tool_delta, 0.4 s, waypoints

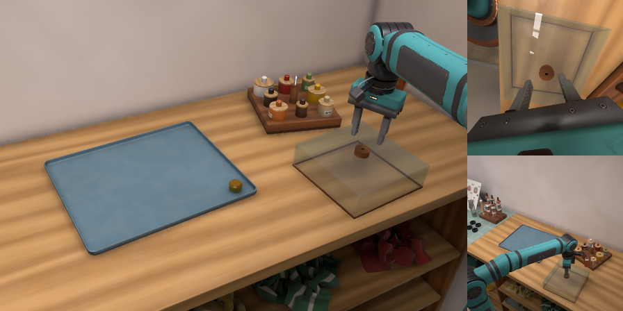R 337 621 954, 0 100 0, -82 0 57, 52. Base. Camera 748, 3 59 81, 100 -4 0

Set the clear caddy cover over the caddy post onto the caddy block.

R500503546500500500500 B500500500
